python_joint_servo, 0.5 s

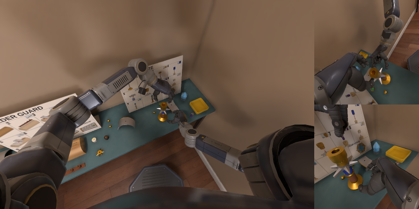R joints 91 34 -141 90 -42 -35 145, 446 -141 856, 43 55 -71, 79 -62 0, 33, tips 18 13 125, 16 80 125, 7 43 70, -10 40 61, -22 40 55. L joints 6 62 -71 61 88 -70 -56, 481 -89 1008, -3 0 -100, 19 98 0, 52, tips 16 -13 124, 24 -80 126, 6 -80 125, -10 -41 59, -22 -40 53. Torso joints 725. Base. Camera 102 -10 1572, 53 -6 -85, -12 -99 0
right.servo_j([1.590, 0.602, -2.453, 1.575, -0.740, -0.606, 2.527])
right.gripper.move(0.033)
right.move_thumb(0.018, 0.013, 0.125)
right.move_index(0.016, 0.080, 0.125)
right.move_middle(0.007, 0.043, 0.070)
right.move_ring(-0.010, 0.040, 0.061)
right.move_little(-0.022, 0.040, 0.055)
left.servo_j([0.112, 1.077, -1.236, 1.060, 1.530, -1.224, -0.985])
left.gripper.move(0.052)
left.move_thumb(0.016, -0.013, 0.124)
left.move_index(0.024, -0.080, 0.126)
left.move_middle(0.006, -0.080, 0.125)
left.move_ring(-0.010, -0.041, 0.059)
left.move_little(-0.022, -0.040, 0.053)
torso.move(0.725)
base.move(0.000, 0.000, 0.000)

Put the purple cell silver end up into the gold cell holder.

right.servo_j([1.423, 1.051, -2.311, 1.543, -0.422, -0.135, 2.417])
right.move_thumb(0.016, 0.013, 0.125)
right.move_index(0.015, 0.080, 0.126)
right.move_middle(0.006, 0.044, 0.074)
right.move_ring(-0.010, 0.040, 0.065)
right.move_little(-0.021, 0.039, 0.059)
left.servo_j([0.237, 1.094, -1.218, 1.189, 1.480, -1.226, -0.595])
left.gripper.move(0.055)
left.move_thumb(0.015, -0.012, 0.124)
left.move_index(0.024, -0.081, 0.125)
left.move_middle(0.006, -0.082, 0.125)
left.move_ring(-0.010, -0.040, 0.066)
left.move_little(-0.020, -0.038, 0.059)
